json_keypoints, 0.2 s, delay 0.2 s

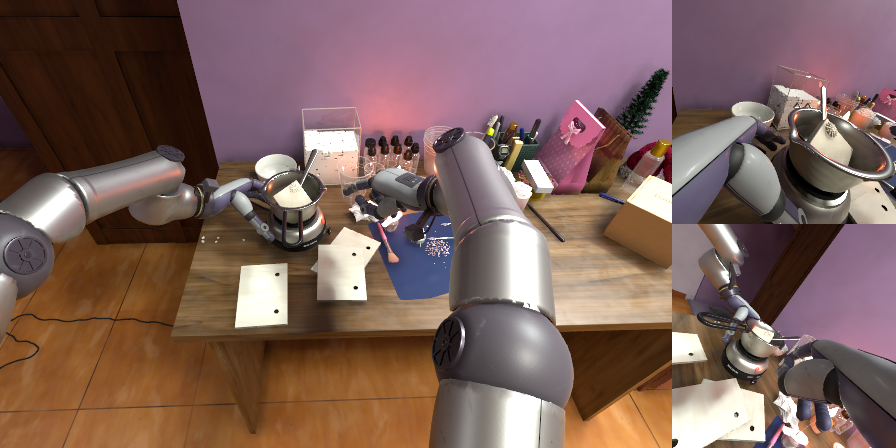R 747 -87 119, 18 24 -95, 58 75 30, 0, tips 36 89 103, 30 127 132, 6 29 91, -11 25 78. L 769 134 48, 10 -76 -64, -99 -14 1, 106, tips 17 12 136, 28 -115 137, 6 -116 138, -18 -116 134. Camera 215 -134 634, 68 16 -71, 25 -97 2
{"right": {"points": [724.7, -115.8, 233.5, 740.7, -94.1, 116.1, 752.4, -79.1, 122.2], "thumb": [36.1, 88.8, 102.6], "index": [29.7, 126.6, 131.8], "middle": [5.5, 29.2, 91.0], "ring": [-10.6, 24.8, 78.0]}, "left": {"points": [757.3, 225.5, 124.1, 706.8, 125.2, 48.3, 831.2, 142.3, 46.9], "thumb": [16.6, 12.2, 135.7], "index": [28.4, -114.9, 137.3], "middle": [5.5, -115.6, 137.8], "ring": [-17.6, -116.0, 133.8]}}

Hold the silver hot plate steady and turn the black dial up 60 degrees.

{"right": {"points": [724.7, -111.2, 212.5, 740.7, -89.5, 95.1, 752.3, -74.4, 101.2], "thumb": [36.1, 85.8, 103.6], "index": [29.2, 124.2, 132.3], "middle": [5.5, 28.0, 83.0], "ring": [-10.5, 24.6, 76.9]}, "left": {"points": [757.3, 225.5, 124.0, 709.6, 125.6, 48.3, 828.5, 141.9, 46.9], "thumb": [16.6, 7.1, 136.7], "index": [27.3, -107.8, 138.6], "middle": [5.5, -110.6, 137.8], "ring": [-17.6, -110.0, 133.8]}}
